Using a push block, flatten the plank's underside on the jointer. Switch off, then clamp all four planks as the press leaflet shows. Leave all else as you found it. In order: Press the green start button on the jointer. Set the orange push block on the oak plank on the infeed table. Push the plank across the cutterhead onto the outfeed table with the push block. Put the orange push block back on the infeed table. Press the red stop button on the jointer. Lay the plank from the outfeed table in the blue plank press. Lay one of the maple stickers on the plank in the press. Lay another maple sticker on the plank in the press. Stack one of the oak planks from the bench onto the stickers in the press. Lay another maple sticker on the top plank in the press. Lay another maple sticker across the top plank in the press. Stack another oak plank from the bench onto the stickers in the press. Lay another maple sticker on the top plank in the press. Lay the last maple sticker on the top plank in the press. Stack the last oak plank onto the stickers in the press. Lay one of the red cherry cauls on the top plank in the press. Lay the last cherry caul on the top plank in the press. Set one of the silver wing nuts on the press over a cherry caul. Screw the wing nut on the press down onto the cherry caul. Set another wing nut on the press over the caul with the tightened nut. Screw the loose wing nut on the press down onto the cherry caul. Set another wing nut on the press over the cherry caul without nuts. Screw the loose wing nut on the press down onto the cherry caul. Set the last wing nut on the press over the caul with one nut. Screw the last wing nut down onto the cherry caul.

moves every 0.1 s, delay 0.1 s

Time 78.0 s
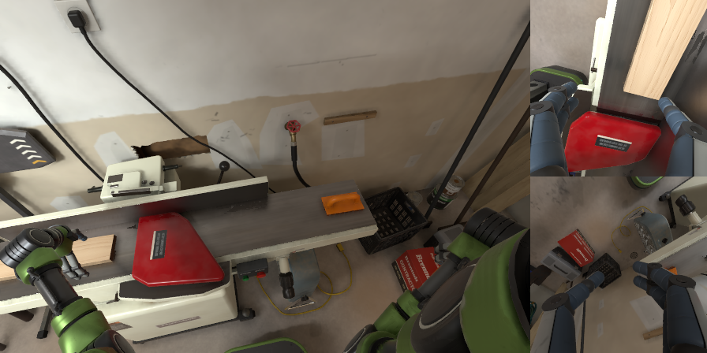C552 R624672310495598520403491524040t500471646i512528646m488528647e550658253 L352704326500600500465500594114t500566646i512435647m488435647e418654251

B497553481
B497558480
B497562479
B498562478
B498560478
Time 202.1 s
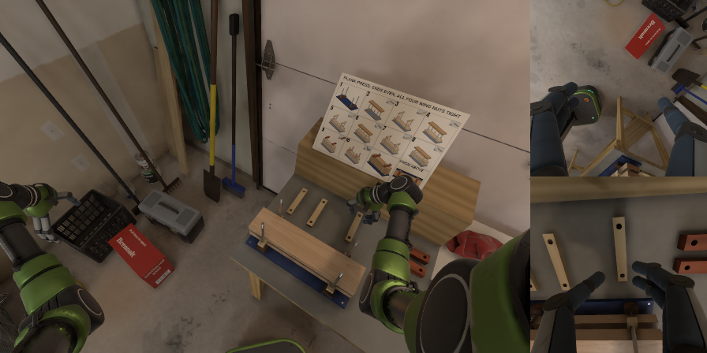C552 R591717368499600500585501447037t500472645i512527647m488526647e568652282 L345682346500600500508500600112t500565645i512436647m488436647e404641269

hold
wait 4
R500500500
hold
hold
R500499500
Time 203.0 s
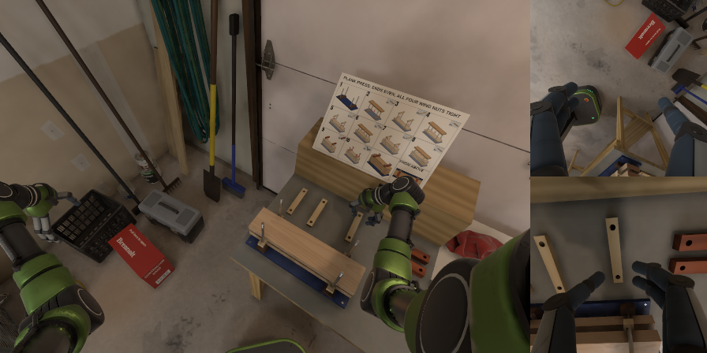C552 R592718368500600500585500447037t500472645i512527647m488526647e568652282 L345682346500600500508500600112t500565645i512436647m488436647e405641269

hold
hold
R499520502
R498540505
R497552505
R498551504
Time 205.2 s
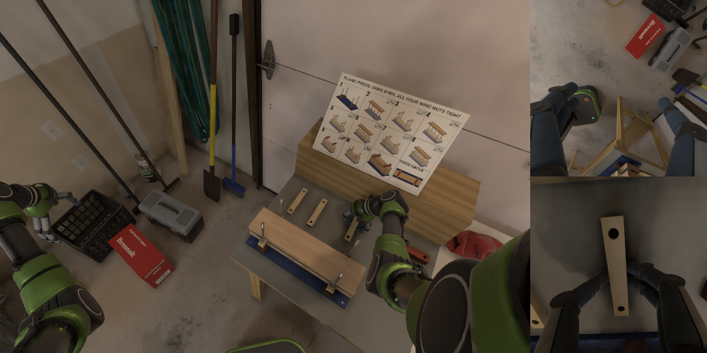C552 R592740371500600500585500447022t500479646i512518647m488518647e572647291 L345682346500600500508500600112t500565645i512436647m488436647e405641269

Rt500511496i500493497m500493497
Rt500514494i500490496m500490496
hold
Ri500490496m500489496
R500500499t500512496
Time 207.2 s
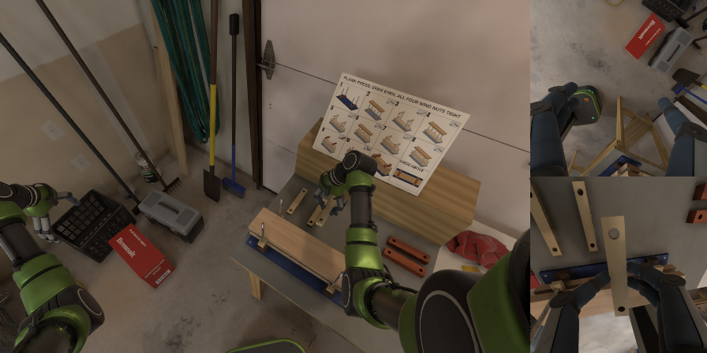C552 R551696368507598483582485444019t500481645i512517646m488517646e556653283 L345682346500600500508500600112t500565645i512436647m488436647e405641269

R438464489508502501500
R436469485508501503500
R435474480509500504500
R436478476510498505500
R440481474510498505500
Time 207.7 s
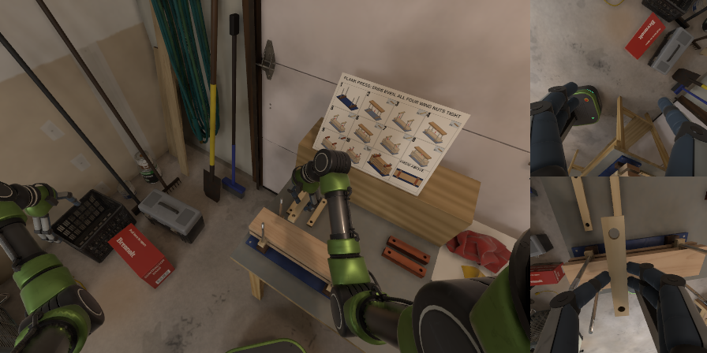C552 R528686363504600493582493442019t500481645i512517646m488517646e550655275 L345682346500600500508500600112t500565645i512436647m488436647e405641269

R457487479507498504500
R476492487504499503500
hold
hold
R501500499
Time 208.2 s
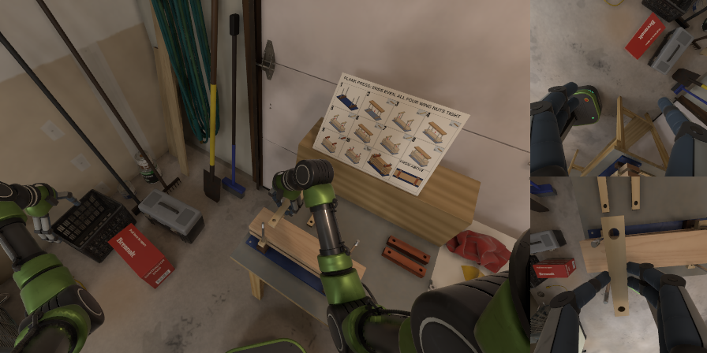C552 R516682358500600500583500444019t500481645i512517646m488517646e549656269 L345682346500600500508500600112t500565645i512436647m488436647e405641269

hold
hold
hold
hold
hold
hold
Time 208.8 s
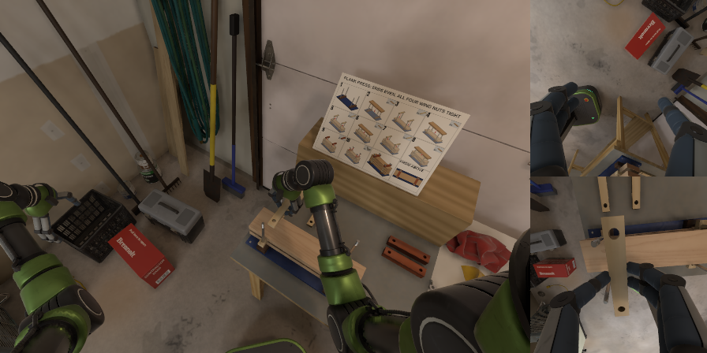C552 R516683358500600500583500444019t500481645i512517646m488517646e549656269 L345682346500600500508500600112t500565645i512436647m488436647e405641269

R493501501
R485502503500499500500
R478503504
R476503504
R482505503
R490507501
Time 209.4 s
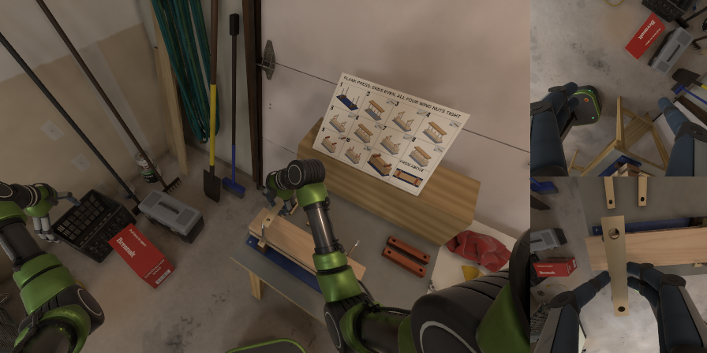C552 R510684360500600500583499444019t500481645i512517646m488517646e547656272 L345682346500600500508500600112t500565645i512436647m488436647e405641269

R497510500
R500511499
R501511499
R501510499
R501507499
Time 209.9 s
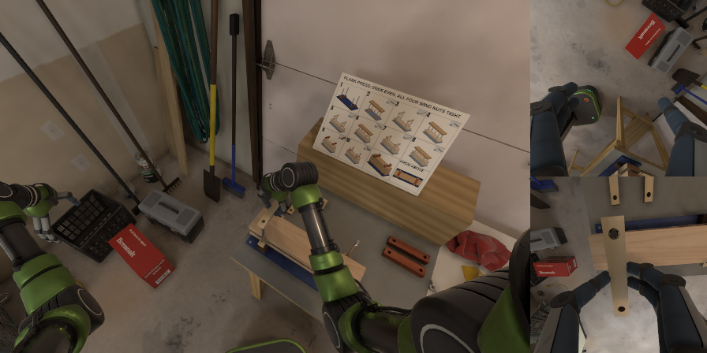C552 R508688360500600500583500444019t500481645i512517646m488517646e547656271 L345682346500600500508500600112t500565645i512436647m488436647e405641269

hold
hold
hold
hold
R501512499
R501525499
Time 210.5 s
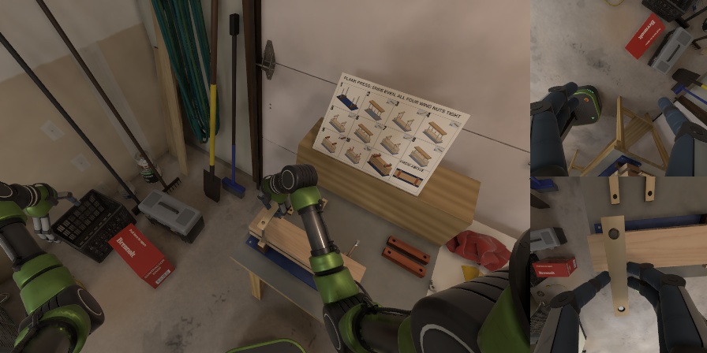C552 R508689360500600500583500444019t500481645i512517646m488517646e547656270 L345682346500600500508500600112t500565645i512436647m488436647e405641269

R502538499502500503500
R503543498504499506500
R503545498506500508500
R503544498506500509500
R503541498
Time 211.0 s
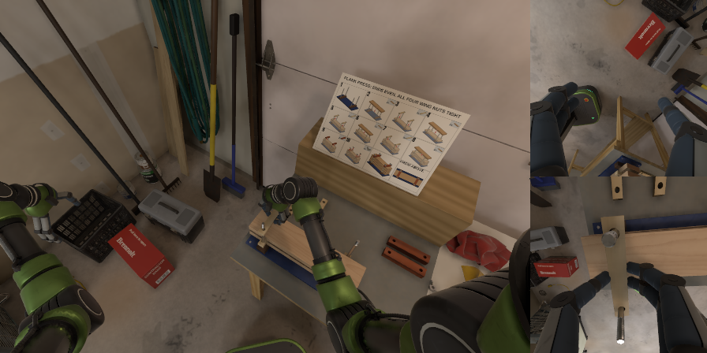C552 R508706360493600504583508445019t500481645i512517646m488517646e549657264 L345682346500600500508500600112t500565645i512436647m488436647e405641269

R502535499503500504500
R502524499
hold
R501505499
hold
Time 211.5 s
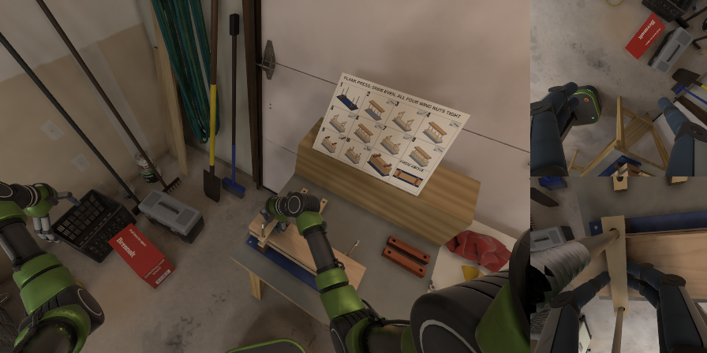C552 R508716360490599506583512445019t500481645i512517646m488517646e550657263 L345682346500600500508500600112t500565645i512436647m488436647e405641269

hold
hold
Rt500506498i500495498m500495498
Rt500501500i500500501m500500501
Rt500499500i500502500m500502500
Rt500498500i500503500m500503500
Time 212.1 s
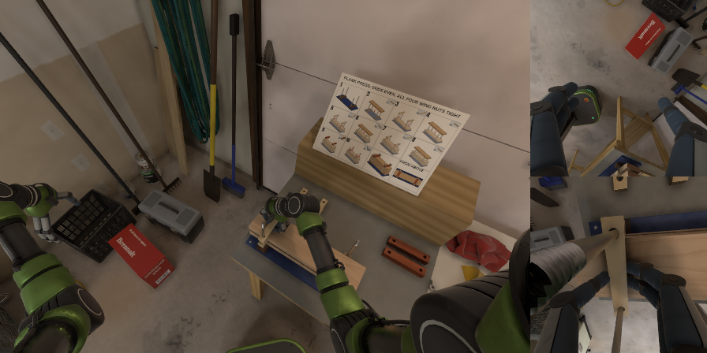C552 R508716360490599507583512445021t500480645i512518646m488517646e550657263 L345682346500600500508500600112t500565645i512436647m488436647e405641269

Rt500497500i500504500m500504500
Rt500494499i500507500m500508500
Rt500495500i500509501m500509501
Rt500497500i500509501m500510501
Ri500508501m500508501
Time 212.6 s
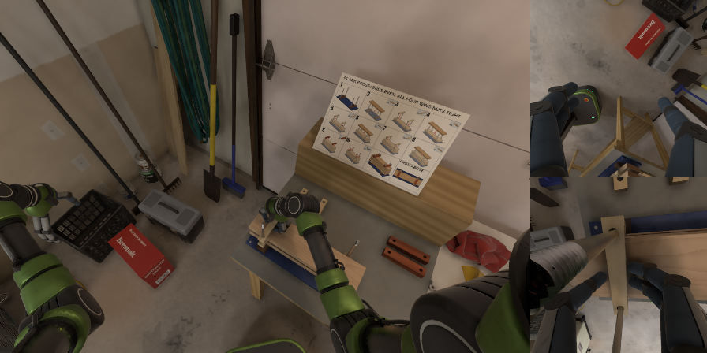C552 R508716360490599507583512445034t500473645i512524646m488524646e550657263 L345682346500600500508500600112t500565645i512436647m488436647e405641269

Ri500507501m500507501
Rm500506501
hold
R502492498
R502475498i500504502m500504502
R501458499499500499500i500501501m500501501
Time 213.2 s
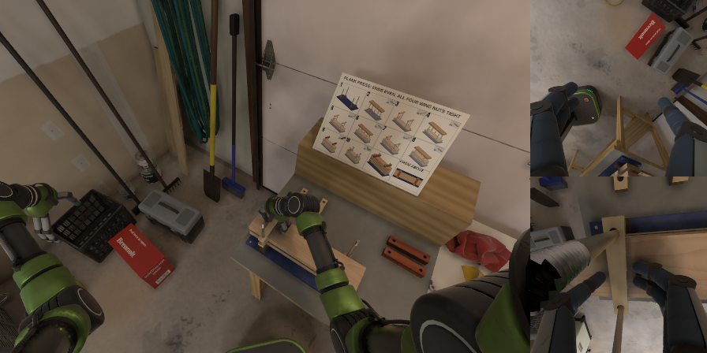C552 R508715360490599506583512445039t500473645i512529647m488530647e550657263 L345682346500600500508500600112t500565645i512436647m488436647e405641269

R501447500498500498500i500497500m500497500
R500443500497500496500i500496499m500496499
R500442500497500495500i500496499m500496499
R500442500496500494500
R500441500496500493500i500499500
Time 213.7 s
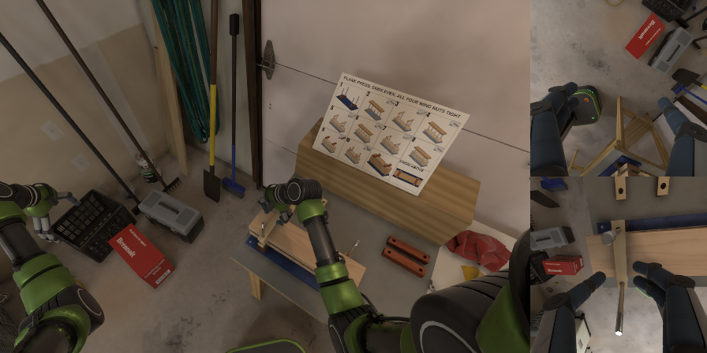C552 R508694360494600504583507445037t500473645i512527646m488527646e549657267 L345682346500600500508500600112t500565645i512436647m488436647e405641269

R500451499496500494500
R501468499
hold
hold
hold
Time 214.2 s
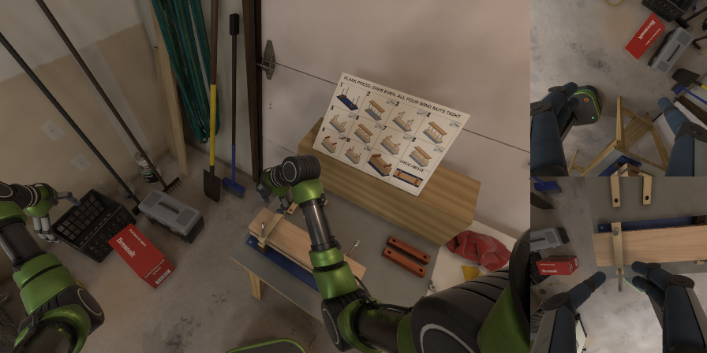C552 R508680360500600500583500445036t500473645i512526646m488526646e546655273 L345682346500600500508500600112t500565645i512436647m488436647e405641269

hold
hold
R513501516503500497500t500499500
R526502532506500493500
R538505544508500490500
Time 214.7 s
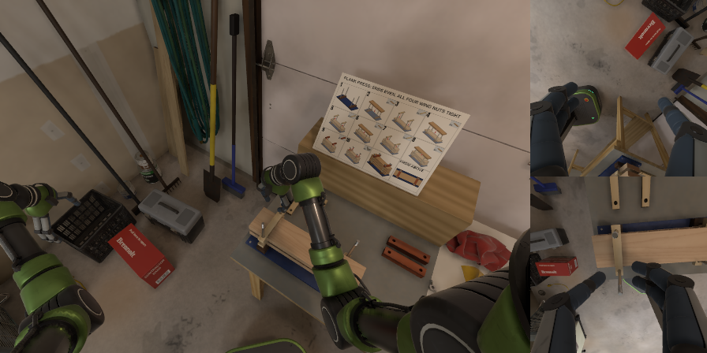C552 R511680364503600502583499445037t500473645i512526646m488526646e546655275 L345682346500600500508500600112t500565645i512436647m488436647e405641269

R543508547508499490500
R547514544506498490500
R548521539504497492500
R545533531500496496500
R542543523497495500500
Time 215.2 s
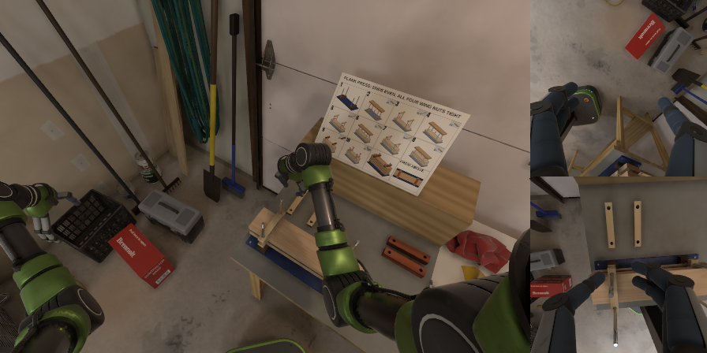C552 R530688382514599509585492448037t500472645i512526646m488526646e548652284 L345682346500600500508500600112t500565645i512436647m488436647e405641269

R539551515494495505500
R539554509493496508500
R542553505494499509500
R546549502496503509500
R551545500498507507500
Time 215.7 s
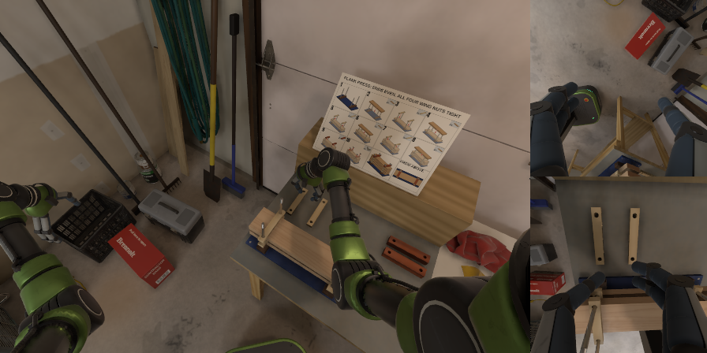C552 R546709385504600501587497450037t500472645i512526646m488526646e554650289 L345682346500600500508500600112t500565645i512436647m488436647e405641269

R551540498499509506500
R539528497
R522515498500504502500
R509505499
hold
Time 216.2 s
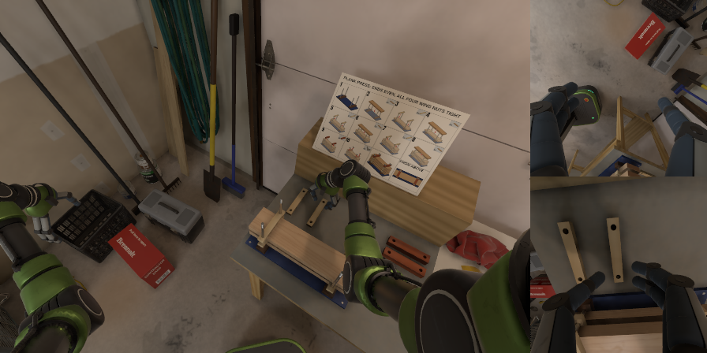C552 R557718385500600500583500444037t500472645i512526646m488526646e558649290 L345682346500600500508500600112t500565645i512436647m488436647e405641269

hold
hold
R500520502
R500540504
R499552505
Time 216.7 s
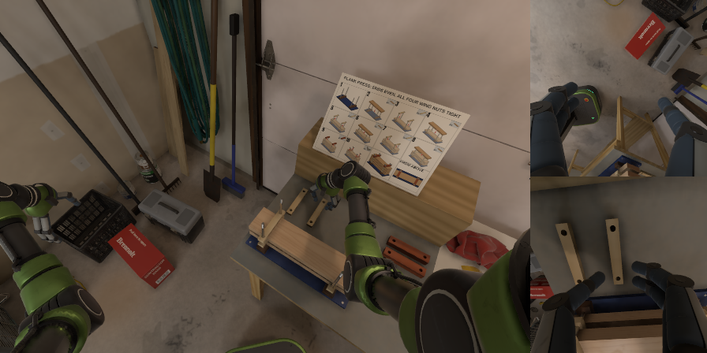C552 R557722386500600500583500444037t500472645i512526646m488526646e559649292 L345682346500600500508500600112t500565645i512436647m488436647e405641269

R500550504500501500500
R500542502
R500533500
R500521498
hold
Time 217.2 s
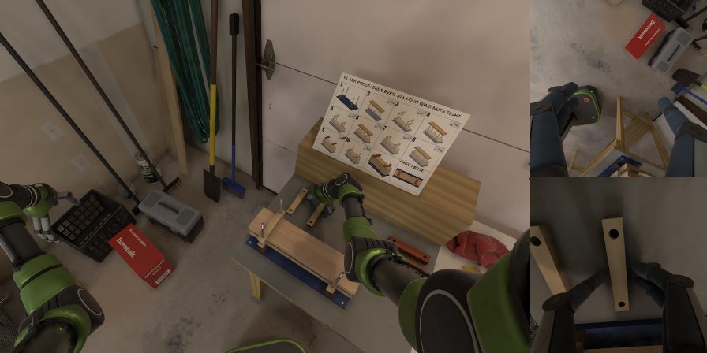C552 R557739387500600499582500443037t500472645i512526646m488526646e560644301 L345682346500600500508500600112t500565645i512436647m488436647e405641269

hold
R501500499
hold
hold
Rt500504500i500496500m500496500
Ri500495500
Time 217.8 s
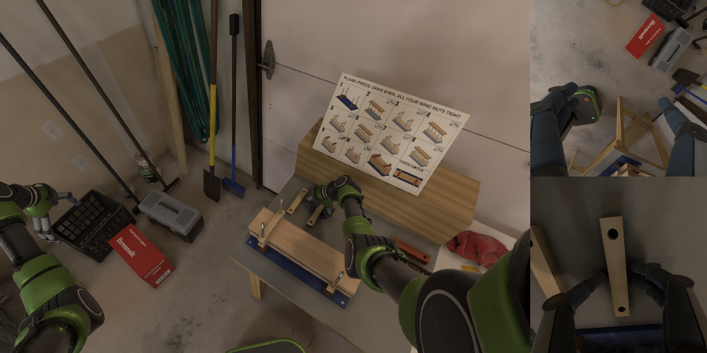C552 R557740387500600500582500443036t500473645i512526646m488525646e560644301 L345682346500600500508500600112t500565645i512436647m488436647e405641269

Rt500504500m500496500
Rt500504500i500495500m500496500
Rt500504500i500495500m500496500
Rt500504500m500496500
Rt500504500i500495500m500496500
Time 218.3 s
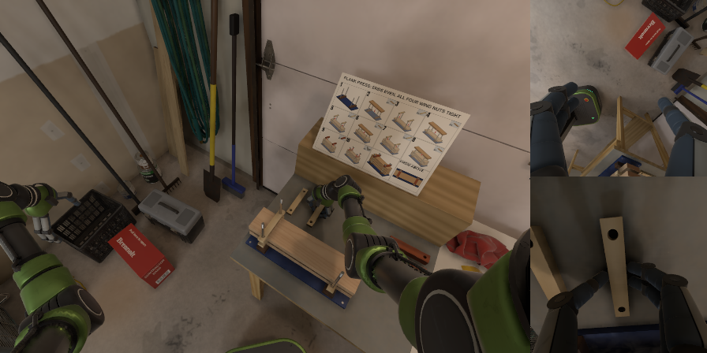C552 R557740387500600500582500443023t500479645i512519646m488519646e560644301 L345682346500600500508500600112t500565645i512436647m488436647e405641269

Rt500504500i500495500m500496500
Rt500501500i500499500m500499500
Rt500505498i500497499m500497499
Rt500510496i500493497m500493497
Rt500513495i500491496m500491496
Rm500491497
